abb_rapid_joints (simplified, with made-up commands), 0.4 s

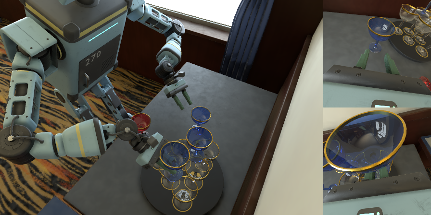R joints 87 53 -78 106 25 -53 -116, 638 -257 218, 83 9 -56, 11 -99 0, 12. L joints 60 46 -78 121 -7 -56 -107, 488 127 98, 80 -29 -53, -33 -94 1, 44. Torso joints 450. Base. Camera 798 -585 920, -36 57 -74, 84 54 0
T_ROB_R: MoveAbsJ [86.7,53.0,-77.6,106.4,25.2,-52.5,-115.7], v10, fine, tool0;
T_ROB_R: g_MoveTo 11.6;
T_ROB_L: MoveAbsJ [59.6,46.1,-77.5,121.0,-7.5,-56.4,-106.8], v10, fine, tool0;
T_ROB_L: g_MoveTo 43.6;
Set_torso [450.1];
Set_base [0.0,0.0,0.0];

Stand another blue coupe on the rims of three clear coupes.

T_ROB_R: MoveAbsJ [87.0,52.2,-77.8,104.9,25.9,-51.4,-116.8], v20, fine, tool0;
T_ROB_R: g_MoveTo 7.7;
